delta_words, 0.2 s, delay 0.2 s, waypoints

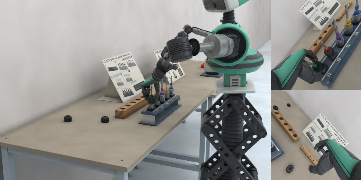R 226 412 2463, 0 100 -1, -99 0 11, 58, tips 15 10 124, 24 83 125, 6 83 125, -10 40 66, -22 40 59. L 86 541 1989, 2 100 -1, 68 -2 -73, 48, tips 15 -15 125, 24 -79 126, 7 -79 126, -10 -41 66, -21 -39 59. Base. Camera 1473, 0 24 97, 100 0 0

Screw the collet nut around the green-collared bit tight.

R right 0 open 1t500500500i500500500m500500500r500501500l500500500 L left 2 away 1 ccw 49 tipleft 1 open 1t500500500i500500500m500500500r500500500l499500500
